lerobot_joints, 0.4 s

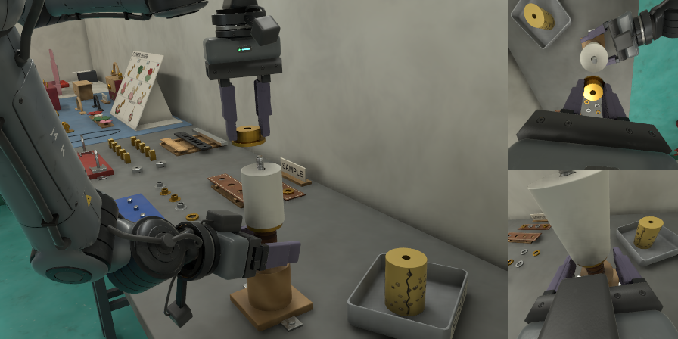R joints -6 10 -67 48 46 20 35, 308 -54 98, 87 36 -34, 38 -92 0, 72. L joints 5 4 -60 96 52 -99 85, 307 -13 258, 0 0 -100, -97 23 0, 34. Torso joints 756. Base. Camera 67 -605 417, 36 87 -33, 91 -41 -7
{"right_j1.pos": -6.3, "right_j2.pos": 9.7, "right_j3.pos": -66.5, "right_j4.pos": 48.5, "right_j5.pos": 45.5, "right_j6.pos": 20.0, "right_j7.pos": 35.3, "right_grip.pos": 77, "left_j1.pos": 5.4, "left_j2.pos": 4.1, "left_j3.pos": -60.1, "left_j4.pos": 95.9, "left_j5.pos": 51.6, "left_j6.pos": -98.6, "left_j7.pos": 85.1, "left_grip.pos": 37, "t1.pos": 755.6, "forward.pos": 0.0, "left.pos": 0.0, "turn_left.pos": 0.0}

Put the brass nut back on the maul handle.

{"right_j1.pos": -6.3, "right_j2.pos": 9.8, "right_j3.pos": -66.6, "right_j4.pos": 48.7, "right_j5.pos": 45.5, "right_j6.pos": 19.8, "right_j7.pos": 35.2, "right_grip.pos": 24, "left_j1.pos": 5.5, "left_j2.pos": 4.2, "left_j3.pos": -60.1, "left_j4.pos": 96.0, "left_j5.pos": 51.6, "left_j6.pos": -98.7, "left_j7.pos": 85.2, "left_grip.pos": 26, "t1.pos": 755.7, "forward.pos": 0.0, "left.pos": 0.0, "turn_left.pos": 0.0}
